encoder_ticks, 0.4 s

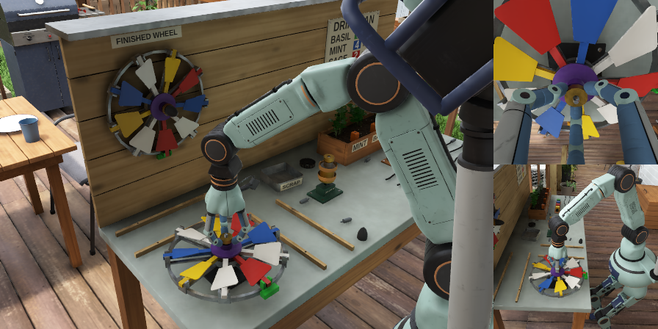R joints -11 15 103 -3 53 -123, 443 89 954, 0 0 -100, -71 70 0, 26, tips 0 -20 146, 19 10 146, -17 11 147. Torso joints 219. Base. Camera -53 729 1607, 49 -72 -49, -82 -57 0
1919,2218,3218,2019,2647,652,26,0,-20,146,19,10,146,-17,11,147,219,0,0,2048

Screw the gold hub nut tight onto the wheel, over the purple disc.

1920,2218,3218,2022,2646,1239,10,0,-8,141,1,2,138,-1,0,138,219,0,0,2048
